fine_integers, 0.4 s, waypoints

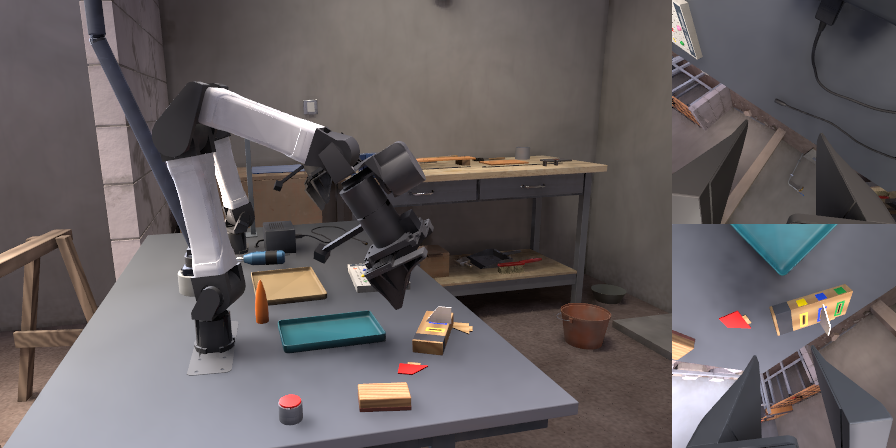R 369 -383 105, 53 -5 -85, 40 89 20, 57. L 322 344 123, 53 -32 -79, -9 90 -43, 75. Camera 176 -1145 404, 12 97 -23, 99 -13 -3
36924,-38259,10534,6079,25095,1107,5700,32180,34366,12264,-2832,25495,-5371,7500

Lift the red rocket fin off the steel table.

37245,-43909,6919,4330,26537,-852,5700,32180,34364,12263,-2833,25495,-5371,7500
